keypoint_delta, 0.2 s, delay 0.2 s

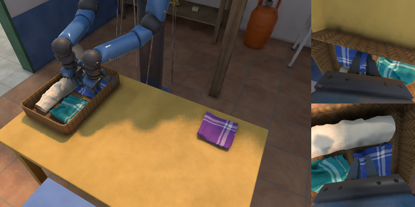R -355 755 851, 7 99 14, 47 -15 87, 21. L -269 756 804, -14 96 25, -47 16 -87, 20. Base. Camera 810, 1 72 69, 100 -2 0

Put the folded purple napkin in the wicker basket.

R494443490501501500501501500 L494444491 B500500500
